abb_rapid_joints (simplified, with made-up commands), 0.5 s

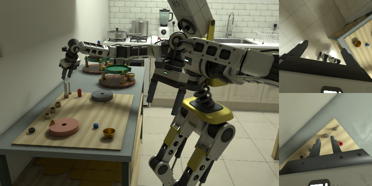R joints 73 49 -55 64 -133 94 63, 579 -488 149, 23 -36 -90, -84 -54 0, 33. L joints 129 67 -107 123 97 -91 -114, 396 280 254, 30 6 -95, 21 -98 0, 110. Torso joints 387. Base. Camera 776 880 575, -41 -83 -37, -90 44 2
T_ROB_R: MoveAbsJ [73.0,49.2,-54.6,63.9,-133.5,93.6,62.6], v10, fine, tool0;
T_ROB_R: g_MoveTo 33.0;
T_ROB_L: MoveAbsJ [129.4,67.3,-106.6,123.0,96.7,-91.5,-114.2], v10, fine, tool0;
T_ROB_L: g_MoveTo 110.0;
Set_torso [387.4];
Set_base [0.0,0.0,0.0];

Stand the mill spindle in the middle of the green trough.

T_ROB_R: MoveAbsJ [71.2,47.5,-54.9,56.9,-133.6,87.4,59.9], v80, fine, tool0;
